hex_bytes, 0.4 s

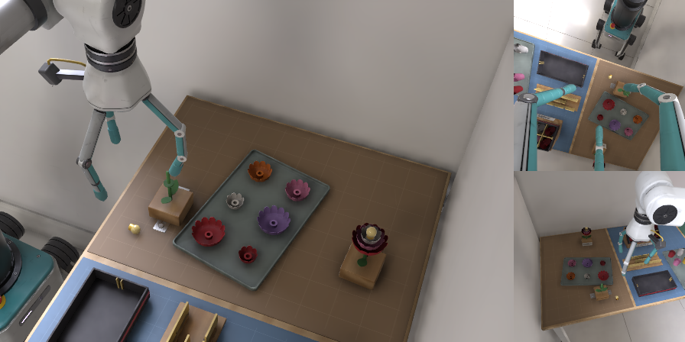R -160 752 638, -1 100 0, 55 0 84, 108, tips 0 -59 200, 53 30 200, -53 30 200. Camera 1787, 2 76 64, 100 -3 0

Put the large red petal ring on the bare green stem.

6939F4BB28007FA8EA9538008C980075F7A57FF8A17A47FF
